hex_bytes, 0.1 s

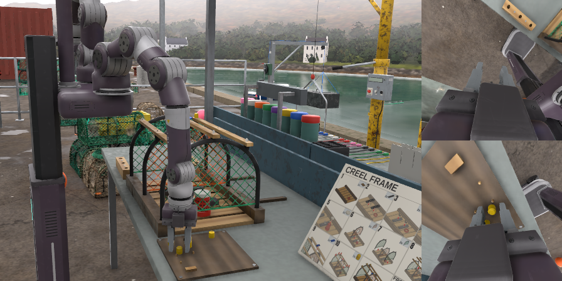R -78 562 1141, -1 100 0, -100 -1 6, 36. L -614 121 1986, 0 100 1, 64 1 -77, 40. Base. Camera 591, 0 21 98, 100 -2 0

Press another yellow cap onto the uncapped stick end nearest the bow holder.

80080080D8097FF8019F280080080080080080092D800800800
